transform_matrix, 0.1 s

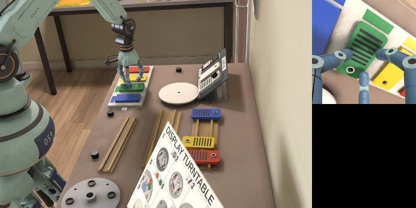R 313 407 47, -1 0 -100, 1 100 0, 44, tips 0 -30 146, 26 15 146, -26 15 146. Base. Camera 659 -982 803, -15 84 -53, 99 12 -10
matrix: -1.000 0.006 -0.011 0.313 0.006 1.000 -0.001 0.407 0.011 -0.001 -1.000 0.047; gripper: 0.044; thumb: 0.000 -0.030 0.146; index: 0.026 0.015 0.146; middle: -0.026 0.015 0.146
base: 0.000 0.000 0.000

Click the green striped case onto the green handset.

matrix: -1.000 0.006 -0.005 0.313 0.006 1.000 0.000 0.406 0.005 -0.001 -1.000 0.046; gripper: 0.021; thumb: 0.000 -0.024 0.143; index: 0.017 0.010 0.142; middle: -0.017 0.010 0.142
